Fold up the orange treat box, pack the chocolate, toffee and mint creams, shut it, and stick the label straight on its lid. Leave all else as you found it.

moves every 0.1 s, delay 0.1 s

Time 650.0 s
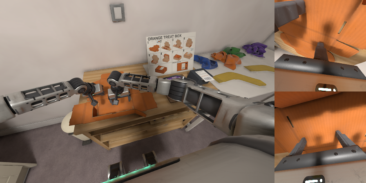C550 R474627335498600506403500475100e543567311 L440622349515587547404525484000e395550267 E485550

L460494489497497510500
L454498489497497510500e486488487
L453500488497498510500e487489487
L458503490498498510500e490493489
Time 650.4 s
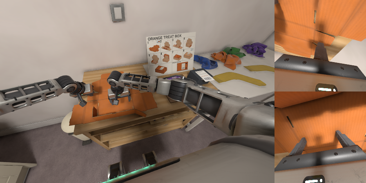C550 R474627335498600506403500475100e543567311 L422619344500590544403510480000e389545263 E485550

L466507491498498508500
L482514496
L495520499
L501518501
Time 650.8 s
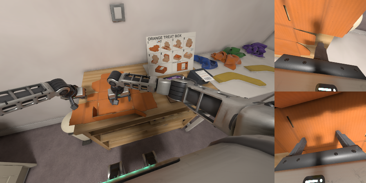C550 R474627335498600506403500475100e543567311 L411623341491591541403500478000e386544259 E485550

L502511501
L504506502
L507503502
L510503503
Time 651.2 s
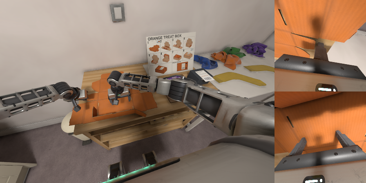C550 R474627335498600506403500475100e543567311 L412627341490590542403500477000e387547260 E485550

L511503503
L510503503
L507501502
L507497502500501498500
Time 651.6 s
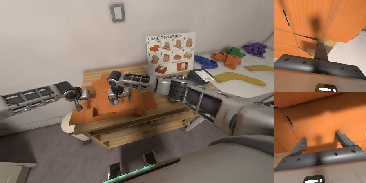C550 R474627335498600506403500475100e544567311 L414627341489590541403499477000e388547261 E485550

L507493502501502496500
L508489503502503491500
L509488503503503487500
L511489503504504484500
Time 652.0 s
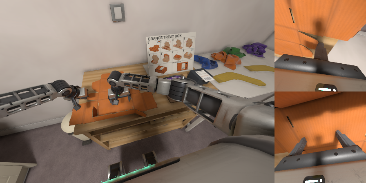C550 R474627335498600506403500475100e544567311 L415623342500590543403510479000e386546258 E485550

L512491504504505481500
L516493504504505481500
L520494505505505482500e498504495
L524495508504504486500
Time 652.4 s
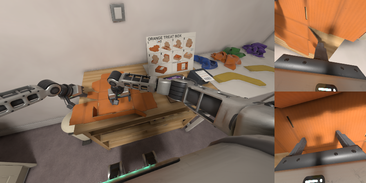C550 R474627335498600506403500475100e544567311 L420618343526584549408536487000e383546253 E485550

L524495510502502492500
L524493510501501498500
L526495510499500502500
L528501510498499505500
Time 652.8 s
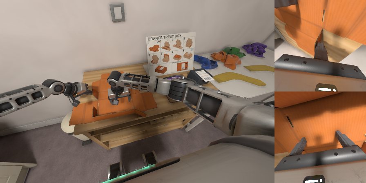C550 R474627335498600506403500475100e543567311 L429616346531581549410541489000e385547256 E485550

L527507508498498507500
L522514505499498507500
L516519504499498506500
L513519503e513506513
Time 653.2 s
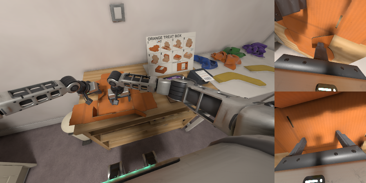C550 R474627335498600506403500475100e543567311 L439620349522585548406532486000e391548264 E485550

L512514502499500501500
L508507502
hold
hold
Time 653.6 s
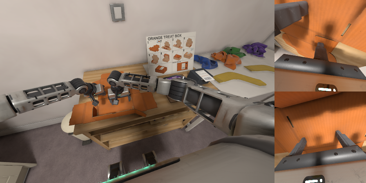C550 R474627335498600506403500475100e543567311 L444624350520586547406530485000e395550269 E485550

hold
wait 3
L490492499500500499500
L480483497501501497500
L474481496501501495500
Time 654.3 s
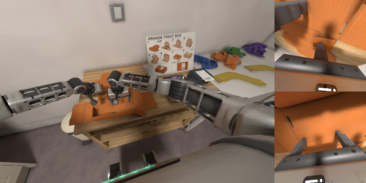C550 R474627335498600506403500475100e543567311 L439620349522585548406532486000e392548266 E485550

L473485494501501494500
L471490489
L468495482500500500500
L466499472499499505500e481489471
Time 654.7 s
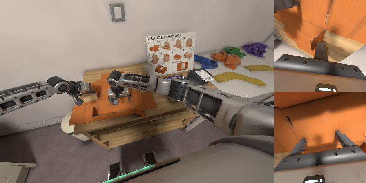C550 R474627335498600506403500475100e543567311 L429616345526583549408537487000e386545258 E485550

L464501464498499508500e481487468
L464503461497498508500e483488466
L465505462497498507500
L467509465
